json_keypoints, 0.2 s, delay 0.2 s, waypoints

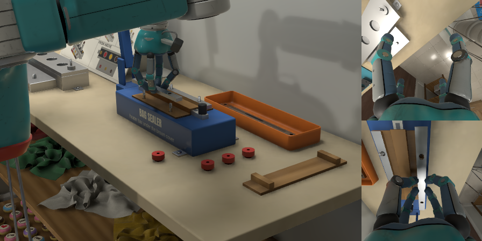R 458 -88 108, -1 1 -100, -64 77 1, 21, tips 0 -17 122, 17 0 122, 0 17 122, -17 0 122. L 340 336 190, 0 0 -100, 0 -100 0, 126, tips 0 73 123, 73 0 123, 0 -73 123, -73 0 123. Camera -275 -1090 495, 58 73 -35, 78 -63 -2
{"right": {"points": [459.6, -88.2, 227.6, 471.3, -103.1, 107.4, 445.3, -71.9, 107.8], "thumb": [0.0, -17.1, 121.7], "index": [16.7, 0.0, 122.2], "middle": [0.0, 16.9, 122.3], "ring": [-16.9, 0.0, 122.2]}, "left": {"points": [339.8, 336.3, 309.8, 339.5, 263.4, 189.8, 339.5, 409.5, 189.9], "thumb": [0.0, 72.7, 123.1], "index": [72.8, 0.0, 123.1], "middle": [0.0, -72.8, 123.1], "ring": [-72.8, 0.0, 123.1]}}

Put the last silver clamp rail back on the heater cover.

{"right": {"points": [460.5, -89.1, 222.8, 468.1, -98.5, 102.7, 451.3, -78.4, 102.9], "thumb": [0.0, -7.1, 116.6], "index": [-0.4, 0.0, 113.0], "middle": [0.0, -0.4, 113.2], "ring": [0.3, 0.0, 113.0]}, "left": {"points": [338.8, 336.4, 311.0, 338.6, 263.5, 191.0, 338.6, 409.6, 191.1]}}
